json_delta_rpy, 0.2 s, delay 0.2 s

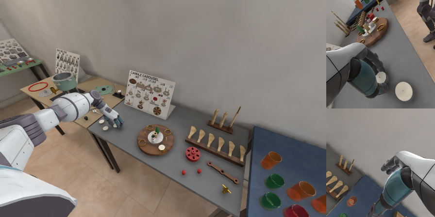R 560 -410 1332, 0 0 -100, 100 0 0, 119, tips 21 -14 152, 30 130 154, 6 130 155. L 619 564 802, 5 -3 -100, -1 100 -3, 30, tips 22 -34 153, 34 -84 154, 9 -84 154. Base. Head 18 42. Camera 107 26 1555, 71 23 -67, 31 -95 0

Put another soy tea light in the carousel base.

{"left": {"position": {"x": 0.0, "y": 0.0, "z": 8.2}, "grip": 0.12, "index": {"index_x": 0.0, "index_y": 0.9, "index_z": -0.5}, "middle": {"middle_x": 0.0, "middle_y": 1.0, "middle_z": -0.6}}}
